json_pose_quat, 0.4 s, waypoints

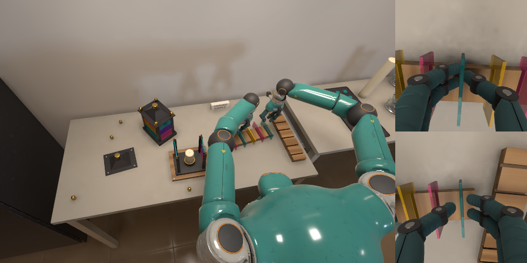R 553 -244 91, 6 1 -100, 5 -100 0, 15, tips 0 -16 145, 12 16 147, -12 16 146. L 548 -87 52, 7 1 -100, 6 -100 -1, 0, tips 0 10 145, 12 -7 147, -12 -7 146. Base. Camera -37 333 953, 56 -19 -80, -28 -96 3
{"right": {"position": [0.553, -0.244, 0.091], "rotation": [0.003, -0.999, -0.026, -0.033], "gripper": 0.015, "thumb": [0.000, -0.016, 0.145], "index": [0.012, 0.016, 0.147], "middle": [-0.012, 0.016, 0.146]}, "left": {"position": [0.548, -0.087, 0.052], "rotation": [0.006, -0.999, -0.029, -0.036], "gripper": 0.000, "thumb": [0.000, 0.010, 0.145], "index": [0.012, -0.007, 0.147], "middle": [-0.012, -0.007, 0.146]}, "base": [0.000, 0.000, 0.000]}

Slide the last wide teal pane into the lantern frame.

{"right": {"index": [0.012, 0.016, 0.146]}, "left": {"position": [0.548, -0.088, 0.053], "thumb": [0.000, -0.019, 0.127], "index": [0.012, 0.013, 0.135], "middle": [-0.012, 0.014, 0.134]}}
